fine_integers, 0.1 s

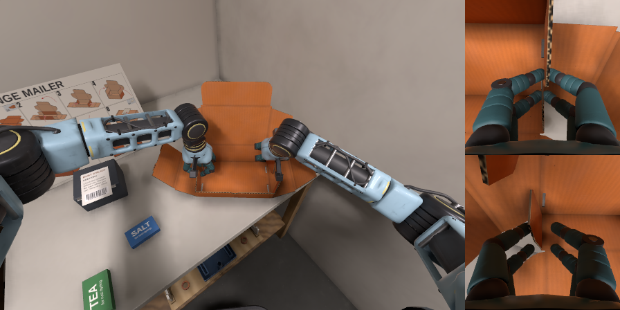R 561 -173 77, 54 -4 -84, 7 100 0, 24, tips 18 -21 131, 19 19 131, -19 20 131, -19 -20 131. L 540 52 51, 14 -1 -99, 11 99 1, 0, tips 19 10 128, 19 -3 126, -19 -6 127, -19 7 127. Base. Head -6 48. Camera 132 -8 568, 66 -7 -75, -10 -100 0
56080,-17324,7726,944,25624,-250,2369,1847,-2075,13129,1857,1914,13072,-1857,2020,13097,-1857,-2042,13068,53987,5200,5112,1711,29983,-28,0,1887,1004,12767,1857,-273,12606,-1857,-587,12719,-1857,679,12740,0,0,0,-987,8388

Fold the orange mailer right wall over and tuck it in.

55189,-17258,9350,948,25620,-240,2898,1847,-2270,13177,1857,2254,13154,-1857,2230,13156,-1857,-2242,13126,53956,5190,4966,1716,29980,-43,30,1878,-757,11816,1857,2140,10845,-1857,2144,10834,-1857,-2091,10769,-13,-4,1,-998,8380
